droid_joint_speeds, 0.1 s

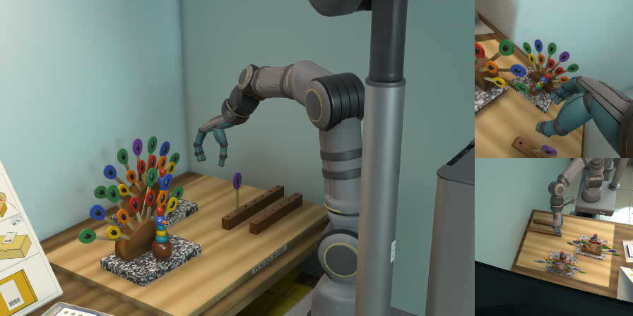R joints -14 3 -43 101 31 50 -40, 479 -134 193, 0 12 -99, 100 -2 0, 46, tips 13 10 104, 18 69 105, 3 69 105. Torso joints 473. Base. Camera -407 950 717, 56 -75 -35, -81 -59 -2

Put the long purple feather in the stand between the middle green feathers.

[0.18, -0.11, -0.11, 0.20, -0.03, -0.12, -0.48, 0.42, 0.000, 0.000, 0.000, 0.000, 0.000, 0.000, 0.000, 0.000, 0.000, 0.000, 0.000, 0.000, 0.00]
